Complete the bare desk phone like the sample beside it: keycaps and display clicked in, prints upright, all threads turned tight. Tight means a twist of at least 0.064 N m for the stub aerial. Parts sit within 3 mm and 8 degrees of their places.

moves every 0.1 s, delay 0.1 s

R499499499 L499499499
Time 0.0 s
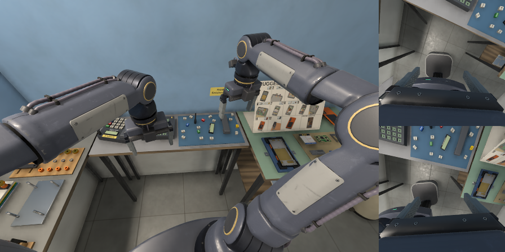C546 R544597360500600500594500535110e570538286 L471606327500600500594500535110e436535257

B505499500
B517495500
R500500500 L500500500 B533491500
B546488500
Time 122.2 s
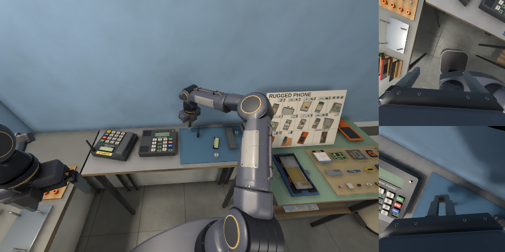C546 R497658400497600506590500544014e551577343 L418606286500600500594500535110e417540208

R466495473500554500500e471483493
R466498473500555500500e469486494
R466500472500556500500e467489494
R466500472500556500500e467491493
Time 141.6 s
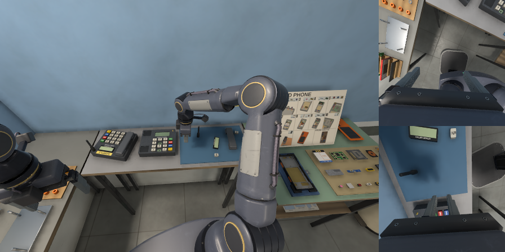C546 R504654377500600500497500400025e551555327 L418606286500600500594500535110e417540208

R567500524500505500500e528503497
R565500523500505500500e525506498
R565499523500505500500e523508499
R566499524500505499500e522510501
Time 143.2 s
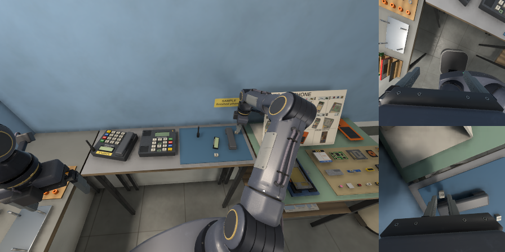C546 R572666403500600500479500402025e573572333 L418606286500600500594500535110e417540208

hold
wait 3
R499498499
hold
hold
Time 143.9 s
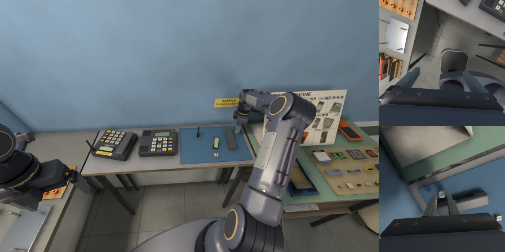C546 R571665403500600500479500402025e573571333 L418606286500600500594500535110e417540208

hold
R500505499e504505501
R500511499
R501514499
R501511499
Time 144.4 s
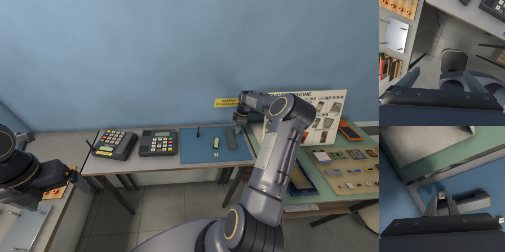C546 R571669403500600500479500402025e574573333 L418605286500600500594500535110e417540208

R500507499
R500504499
hold
hold
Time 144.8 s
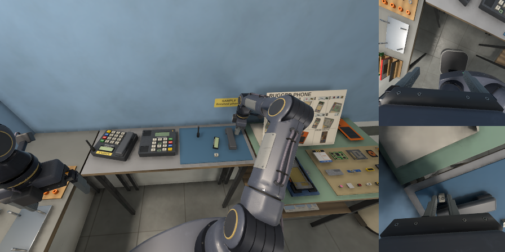C546 R572672403500600500479500402025e574575334 L418605286500600500594500535110e417540208

hold
R499499499500500500475
hold
hold
hold
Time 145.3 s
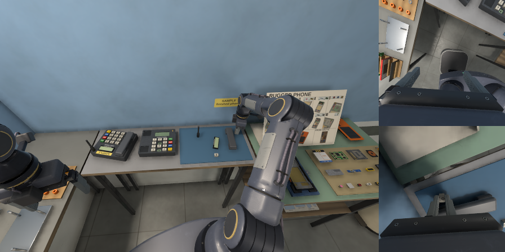C546 R572672403500600500479500402014e574575334 L418605286500600500594500535110e417540208

R500498499
R500493499
R500486499
R496472498500497500500
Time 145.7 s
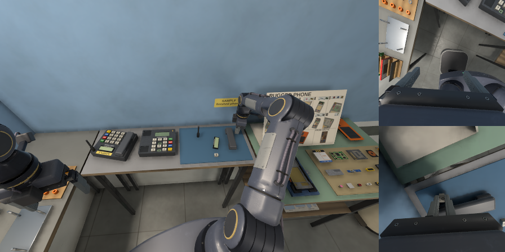C546 R572669403500600500479500402014e574573333 L418605286500600500594500535110e417540208

R491460496500492500500
R477461491500481500500
R464471487500468500500
R452485484500458500500
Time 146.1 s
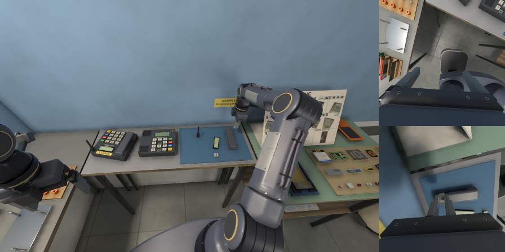C546 R563655400500600500506500400014e571565328 L418605286500600500594500535110e417540208

R446494482500453500500e495492495
R443498480500450500500
R444499480499450500500
R443499480499450500500
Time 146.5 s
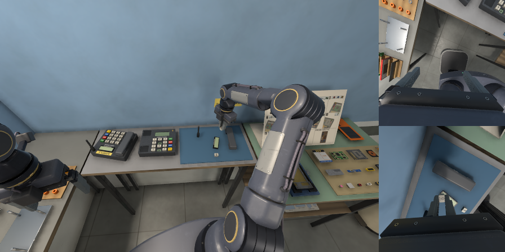C546 R540653392500600500569500428014e568561327 L418605286500600500594500535110e417540208

R443500480500450500500
R443499480500450501500e489504509
R443499480500449501500
R443499481500449500500
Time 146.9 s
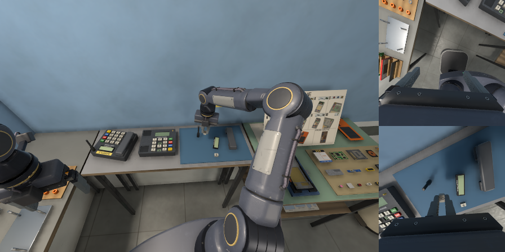C546 R516654385500600500600500493014e563563330 L418606286500600500594500535110e417540208

R443500481500450500500
R443499480500450500500
R445499481500451500500e477515516
R443499480500449500500
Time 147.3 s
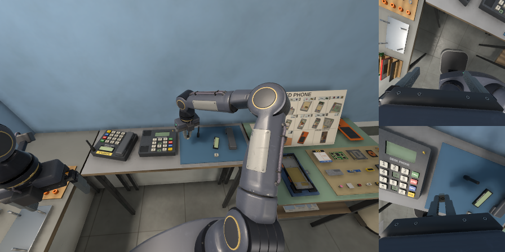C546 R492653377500600500579500561014e553567336 L418606286500600500594500535110e417540208

R445500481500450501500
R444499481500450501500
R448499482500453500500
R459499486500463500500e471515508
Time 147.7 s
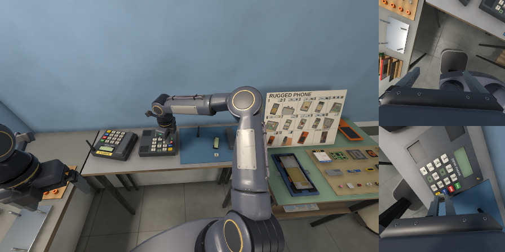C546 R469653369500600500520500598014e539573342 L418606286500600500594500535110e417540208

R472500489500474500500e480513506
R487504494500487501500
R496507498501496501500
R500510500
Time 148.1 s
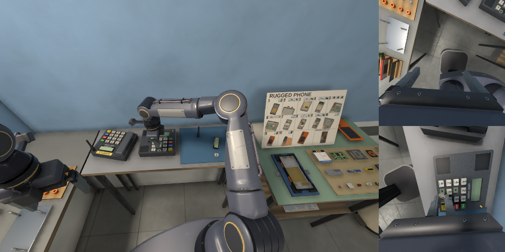C546 R462655367500600500496500600014e534577343 L418605286500600500594500535110e417540208

R501510499500500500500
R501506499
hold
hold
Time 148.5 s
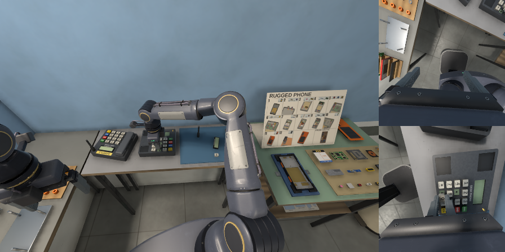C546 R462658367500600500496500600014e534578344 L418605286500600500594500535110e417540208

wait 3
R501500499
hold
hold
R501499500
hold
R501500499
R501506499
R501511499
R501512500
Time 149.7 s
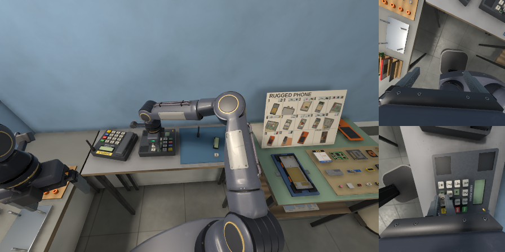C546 R462660367500600500496500600014e534579344 L418605286500600500594500535110e417540208

R501508500
R501506499
R501504499
R501503499
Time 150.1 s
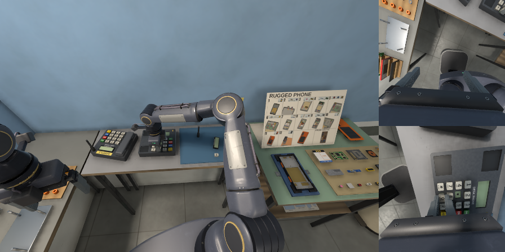C546 R462664367500600500496500600014e533580345 L418605286500600500594500535110e417540208

R501502499
R500501499
hold
hold
R500501499500500500510
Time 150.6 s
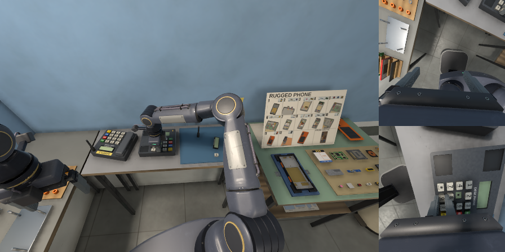C546 R462664367500600500496500600014e533581345 L418606286500600500594500535110e417540208

R500501499500500500506
hold
hold
hold
R501501499
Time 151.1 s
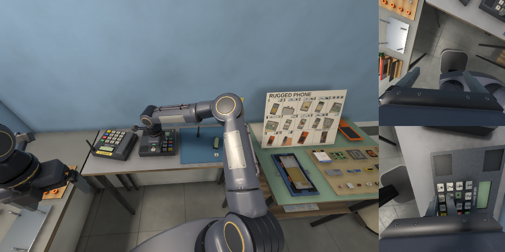C546 R462664367500600500496500600020e533581345 L418606286500600500594500535110e417540208

R501499499
R501495499
R501494499
hold
hold
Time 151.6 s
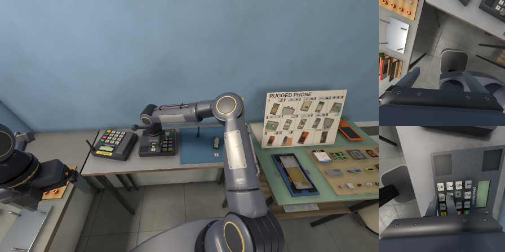C546 R462663367500600500496500600020e533580345 L418605286500600500594500535110e417540208

hold
R501499499500500500488
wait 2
R500499500
R500500500
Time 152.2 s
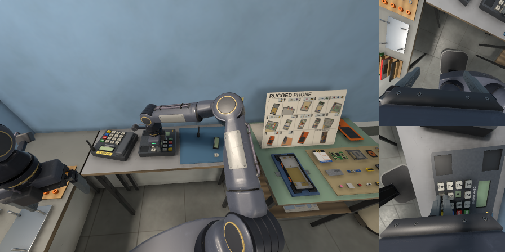C546 R462663367500600500496500600006e533580345 L418605286500600500594500535110e417540208

R500502499
R501505499
R501507499
R501508499
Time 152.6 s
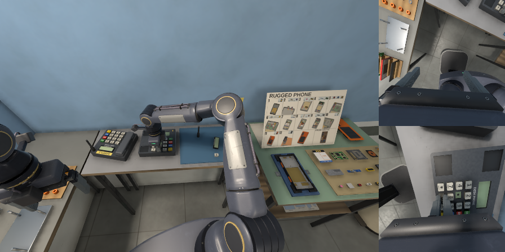C546 R462664367500600500496500600006e533580345 L418605286500600500594500535110e417540208

R501512499
R501511499
R501506499
R501502499
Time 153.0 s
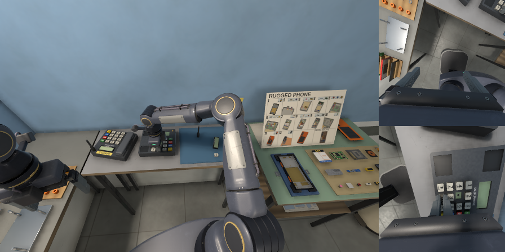C546 R461664367500600501496499600006e532581345 L418606286500600500594500535110e417540209

R501497499
R501494499e503501501
Re503501501
hold
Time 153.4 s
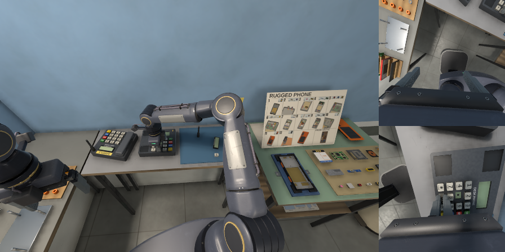C546 R462663367500600500496500600006e534581345 L418606286500600500594500535110e417540208

hold
hold
R501493499500500500519
R504487499
R516487499
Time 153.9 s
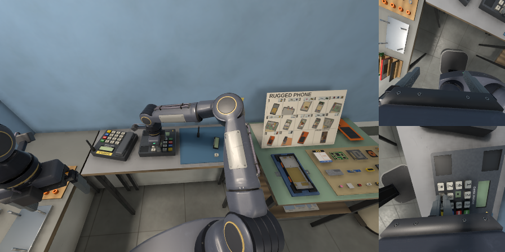C546 R462661367500600500496500600006e534579344 L418606286500600500594500535110e417540208

R532492498
R550497497500501500500
R563499497500502500500e553484487
R571499496500502500500e557484482
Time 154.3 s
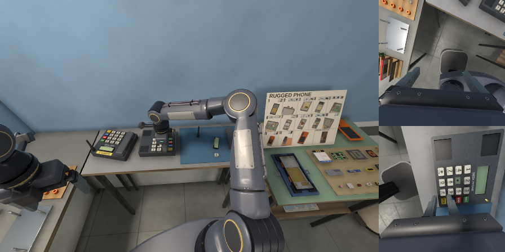C546 R477659366500600500497500600025e550573341 L418606286500600500594500535110e417540208

R573500496500502500500e556484476
R571500496500502500500e550484472
R570500496500502500500e546484468
R572499496500502500500e542484465
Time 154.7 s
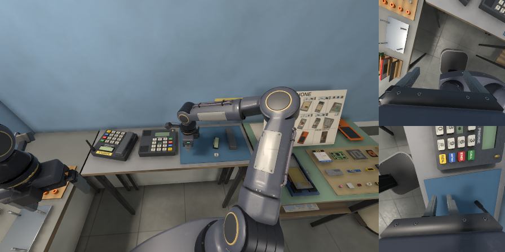C546 R507659365500600501499499600025e572566329 L418605286500600500594500535110e417540208

R567499496499502500500e535486465
R555499496e525490471
R540501497500501499500e516494480
R522508498
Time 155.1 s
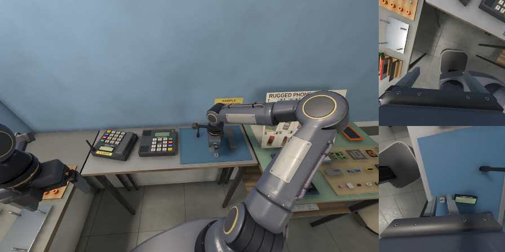C546 R533659363499600500502500600025e583561316 L418606286500600500594500535110e417540208

R509514499
R502516499
R500513499
R499507499
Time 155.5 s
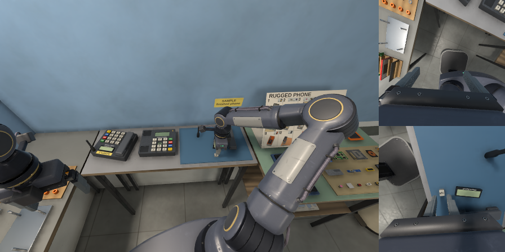C546 R537664363500600500502500600025e585564318 L418606286500600500594500535110e417540208

hold
hold
hold
R500505499
R500511499
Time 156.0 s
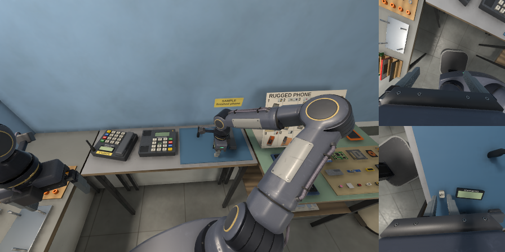C546 R536666363500600500502500600025e584564319 L418606286500600500594500535110e417540208

R500513499
R501510499
R501507499
R500504499
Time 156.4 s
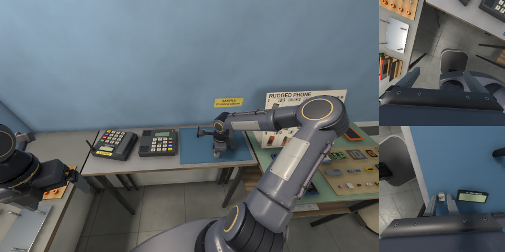C546 R537671363500600500502500600025e585567321 L418606286500600500594500535110e417540208

hold
R500500499
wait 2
R500499499500500500475
hold
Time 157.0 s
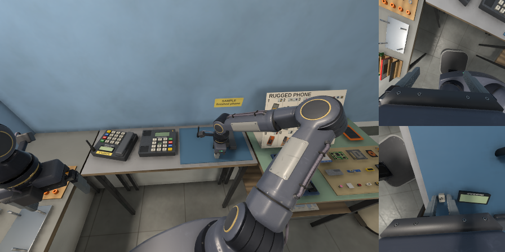C546 R537672363500600500502500600025e584567322 L418606286500600500594500535110e417540208

hold
hold
hold
hold
R500496499500501500500
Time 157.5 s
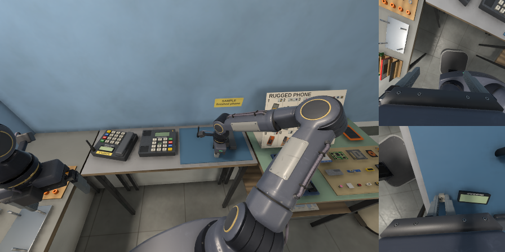C546 R537672363500600500502500600014e584567322 L418606286500600500594500535110e417540208

R500490499
R495478500500507500500
R486465502500516500500
R474463504500529500500e484485497
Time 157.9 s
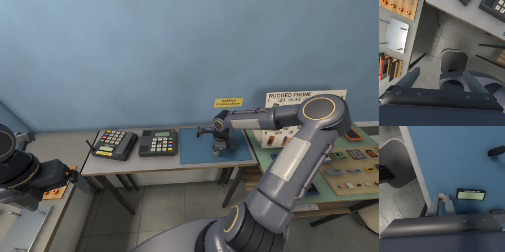C546 R534663364500600500514500599014e582562319 L418606286500600500594500535110e417540208

R464474506500541500500e478492508
R457486508500549500500e472497516
R455495508500552500500e468500520
R455499508500554501500e466502520
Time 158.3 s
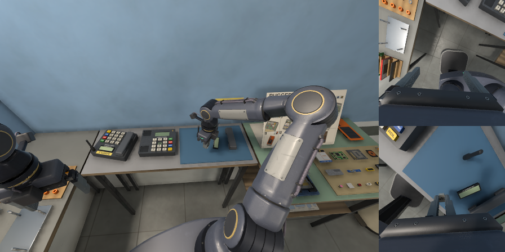C546 R518656367500600500571500570014e571560324 L418605286500600500594500535110e417540208

R455499508500553501500e465502519
R455499507500553500500e464503517
R454499508500554500500e461504515
R455500508501554500500e461504512
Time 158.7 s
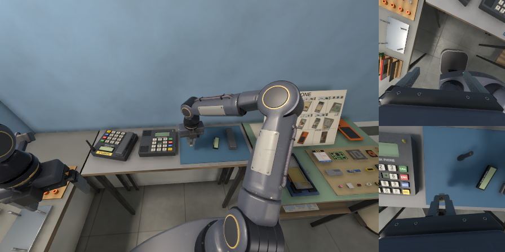C546 R499656371500600499600500501014e556561331 L418606286500600500594500535110e417540208

R456499508501553500500e460504510
R455499508500554500500e458505509
R456499508500553501500e458507507
R456499508501552500500e459508504
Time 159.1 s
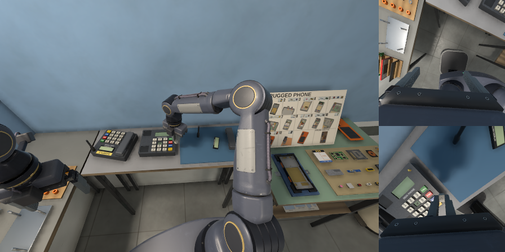C546 R480656374500600499572499431014e539564335 L418606286500600500594500535110e417540208

R457499507501552500500
R462500506501547500500
R469500505500538501500
R480499503500524501500
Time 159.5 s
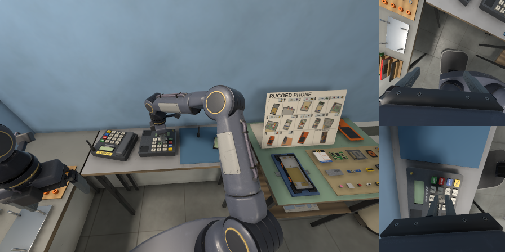C546 R464656377500600500514500401014e523567335 L418606286500600500594500535110e417540208

R492499501500511500500
R499501500501504500500
R502505500
R502506500
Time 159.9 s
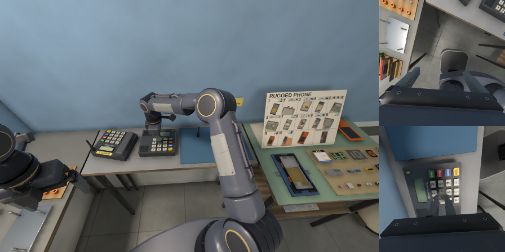C546 R461657378500600500504500400014e520568335 L418606286500600500594500535110e417540208

hold
hold
hold
R501505499
R501511499
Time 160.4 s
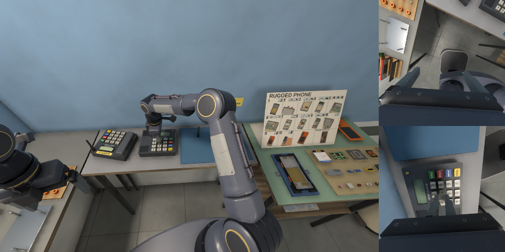C546 R461658378500600500504500400014e520569336 L418606286500600500594500535110e417540208

R501512499
R500508500
R500506499
R501505499
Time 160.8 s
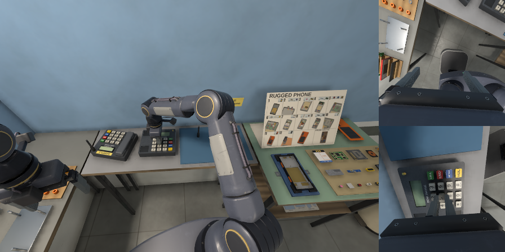C546 R461663378500600500504500400014e519570337 L418606286500600500594500535110e417540208

R501504499
R501503500
hold
hold
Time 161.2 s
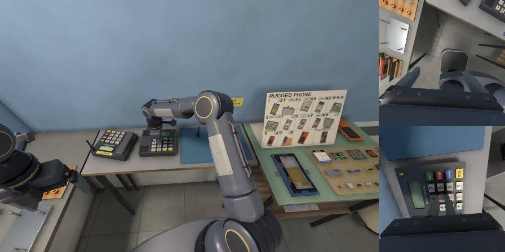C546 R461664378500600500504500400014e519571337 L418606286500600500594500535110e417540208

R501499499
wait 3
R501499500500500500510
R500499500500500500506
hold
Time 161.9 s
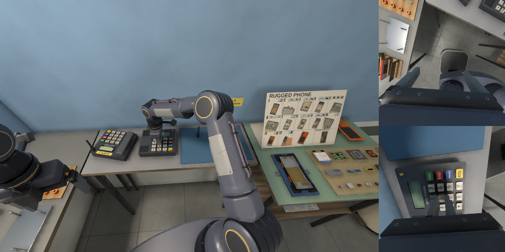C546 R461664378500600500504500400014e519571337 L418606286500600500594500535110e417540208

hold
R501499499
hold
hold
R501496500
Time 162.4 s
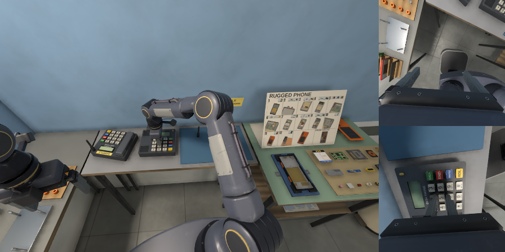C546 R461664378500600500504500400020e519571337 L418606286500600500594500535110e417540208

R501494500
hold
hold
hold
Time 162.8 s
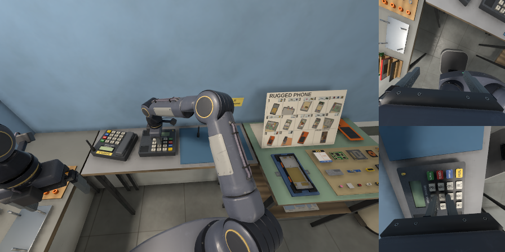C546 R461663378500600500504500400020e519570336 L418606286500600500594500535110e417540208

R501499499500500500488
hold
hold
hold
hold
